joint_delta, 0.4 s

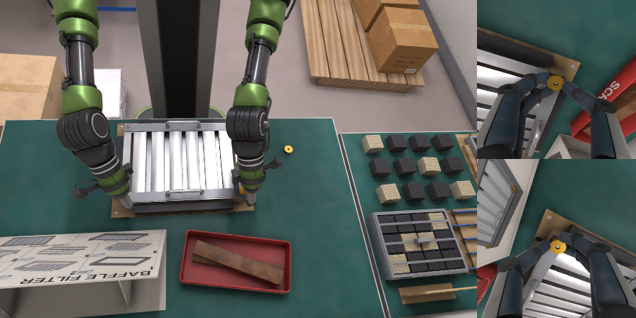R joints -6 -4 82 25 -44 141, 478 -150 55, 0 1 -100, -85 -53 0, 16, tips 0 -17 145, 12 11 145, -12 19 148. L joints -14 -5 83 -25 -44 -140, 475 159 55, 0 0 -100, 97 24 0, 15, tips 0 17 144, 12 -20 148, -12 -11 146. Torso joints 829. Base. Camera 787 3 877, -44 16 -88, 9 99 14

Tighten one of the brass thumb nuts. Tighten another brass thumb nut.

R500499501499503502519t500488500i500516500m500509499 L504500500507500494520t500511500i500490499m500484500 B500500500
